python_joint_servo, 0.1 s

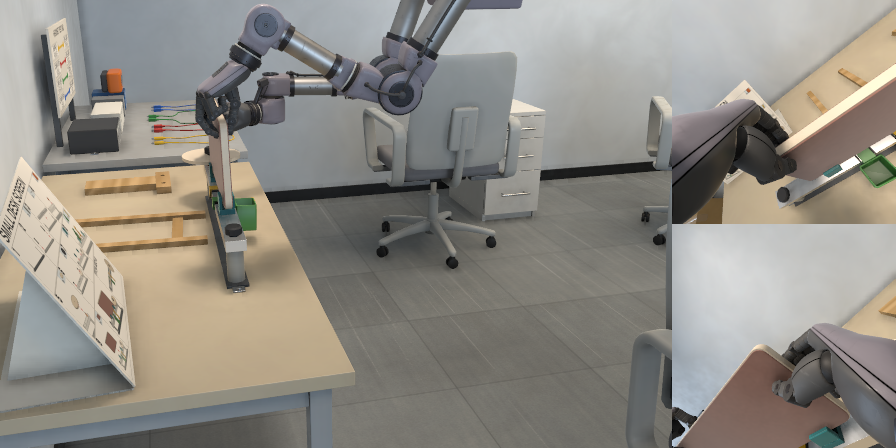R joints 13 0 79 89 -39 0, 604 -59 993, 24 97 -1, 97 -24 3, 13, tips 15 35 124, 22 62 125, 5 62 125, -12 43 56, -28 40 51. L joints 24 -4 98 -7 -89 4, 577 255 1030, -6 -1 -100, -99 -10 6, 12, tips 15 -32 124, 22 -59 125, 5 -59 125, -12 -43 55, -28 -40 51. Torso joints 567. Base. Camera 543 1683 1336, -13 -93 -34, -99 14 -1
right.servo_j([0.219, -0.004, 1.380, 1.552, -0.678, -0.001])
right.gripper.move(0.013)
right.move_thumb(0.015, 0.035, 0.124)
right.move_index(0.022, 0.062, 0.125)
right.move_middle(0.005, 0.062, 0.125)
right.move_ring(-0.012, 0.043, 0.056)
right.move_little(-0.028, 0.040, 0.051)
left.servo_j([0.423, -0.074, 1.711, -0.125, -1.548, 0.072])
left.gripper.move(0.012)
left.move_thumb(0.015, -0.032, 0.124)
left.move_index(0.022, -0.059, 0.125)
left.move_middle(0.005, -0.059, 0.125)
left.move_ring(-0.012, -0.043, 0.055)
left.move_little(-0.028, -0.040, 0.051)
torso.move(0.567)
base.move(0.000, 0.000, 0.000)

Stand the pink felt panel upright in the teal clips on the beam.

right.servo_j([0.227, 0.002, 1.343, 1.595, -0.677, -0.051])
right.gripper.move(0.000)
right.move_thumb(0.019, 0.065, 0.110)
right.move_index(0.020, 0.044, 0.119)
right.move_middle(0.005, 0.049, 0.119)
right.move_little(-0.027, 0.040, 0.051)
left.servo_j([0.412, -0.070, 1.700, -0.122, -1.528, 0.075])
left.gripper.move(0.000)
left.move_thumb(0.018, -0.059, 0.114)
left.move_index(0.021, -0.047, 0.120)
left.move_middle(0.005, -0.048, 0.121)
